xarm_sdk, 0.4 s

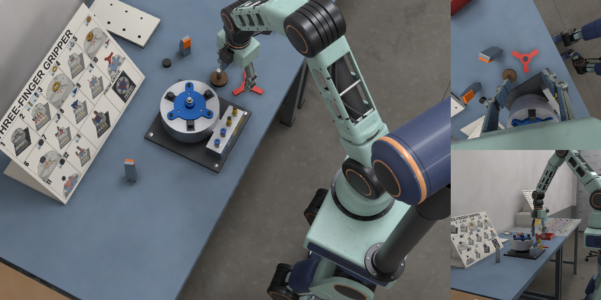R 455 -190 102, 0 0 -100, -95 31 0, 79. Base. Camera 49 682 1849, 17 -35 -92, -89 -47 1
arm.set_servo_cartesian([455.1, -189.8, 101.9, 179.9, 0.2, -107.9])
arm.set_gripper_position(488)
base.move(0.0, 0.0, 0.0)

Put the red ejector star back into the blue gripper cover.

arm.set_servo_cartesian([423.4, -219.2, 55.0, 180.0, 0.1, -92.6])
base.move(-0.1, 0.2, 0.0)
